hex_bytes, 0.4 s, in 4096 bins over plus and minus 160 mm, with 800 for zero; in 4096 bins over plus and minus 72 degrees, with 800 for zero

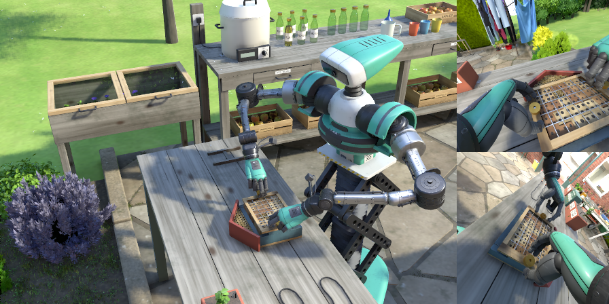R 84 1160 1603, -1 100 1, 28 1 -96, 34, tips 15 22 125, 24 71 125, 6 71 125, -10 40 66, -22 39 59. L 150 1166 1411, -23 86 45, 95 9 31, 52, tips 15 -13 124, 24 -80 126, 7 -80 125, -10 -40 66, -21 -39 59. Base. Camera 1263, -2 52 86, 100 4 0

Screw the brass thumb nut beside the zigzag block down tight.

8137FD7FD8047FD31FA698008008008008008008008008008008008008008008008008008008008008006EC80C7F8806800800800800800800800800800800800800800800800
